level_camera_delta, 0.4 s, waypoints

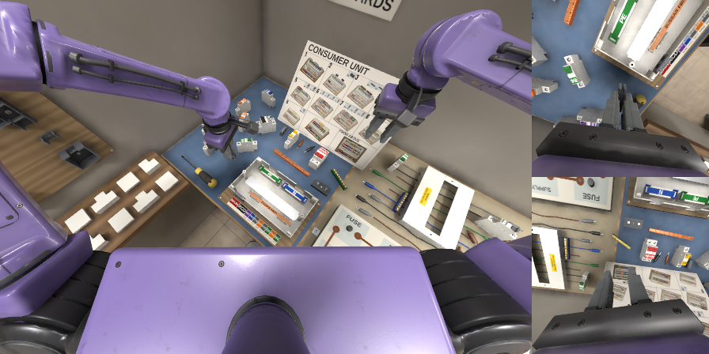R 291 368 304, 0 100 0, -93 0 35, 28. L -118 473 319, 0 100 0, -35 0 -94, 11. Base. Head 0 64. Camera 614, 0 90 44, 100 0 0

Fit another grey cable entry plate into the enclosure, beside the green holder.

R502500499500500500500 L502500500500500500489 B490501404
